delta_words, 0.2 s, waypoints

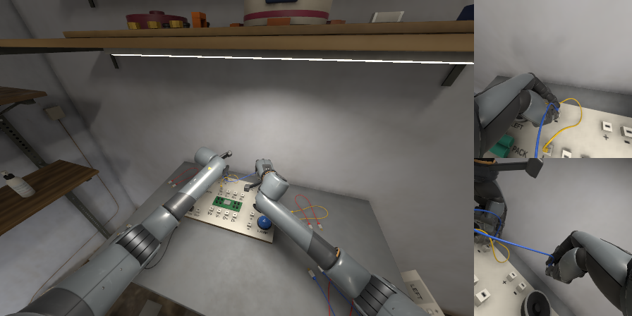R 100 487 547, -2 86 50, -2 -50 86, 0, tips 17 37 124, 24 53 126, 6 42 121, -14 43 56. L -59 547 606, 42 91 0, 30 -14 -94, 0, tips 13 -37 123, 24 -51 124, 6 -45 64, -14 -42 57. Base. Head 0 36. Camera 1472, 0 59 81, 100 0 0

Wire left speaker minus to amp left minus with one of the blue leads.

R up 1t506526489i498478490m500493495r500500500 L left 2 down 1 away 1 tipnear 1 ccw 2t506483494i499515493m500500500r500500500 B500500500
